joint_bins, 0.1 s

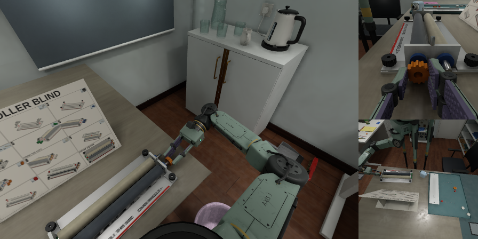R joints 54 73 -98 80 -36 106 -106, 604 40 780, -72 63 -28, 66 75 -1, 29. Torso joints 615. Base. Head 2 45. Camera 237 3 1348, 71 2 -70, 3 -100 0

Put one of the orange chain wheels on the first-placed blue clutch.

129 128 128 130 128 127 129 0 128 128 128 128 128 128
